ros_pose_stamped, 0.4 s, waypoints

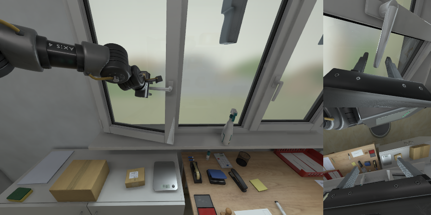R 285 -138 1649, 0 0 -100, 0 100 0, 110. L 714 55 1464, 87 -23 -42, -41 11 -91, 50. Camera 142 -2 1626, 90 -1 -43, -1 -100 0
right_pose: {position: {x: 0.2851, y: -0.1376, z: 1.6489}, orientation: {x: 0.001, y: -1.000, z: -0.001, w: 0.001}}
right_gripper: {position: 0.1100}
left_pose: {position: {x: 0.7140, y: 0.0553, z: 1.4635}, orientation: {x: -0.515, y: 0.668, z: -0.427, w: 0.326}}
left_gripper: {position: 0.0498}

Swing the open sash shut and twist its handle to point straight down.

right_pose: {position: {x: 0.2852, y: -0.1369, z: 1.6491}, orientation: {x: 0.001, y: -1.000, z: -0.001, w: 0.001}}
left_pose: {position: {x: 0.7140, y: 0.0558, z: 1.4635}, orientation: {x: -0.514, y: 0.668, z: -0.428, w: 0.326}}
left_gripper: {position: 0.0098}
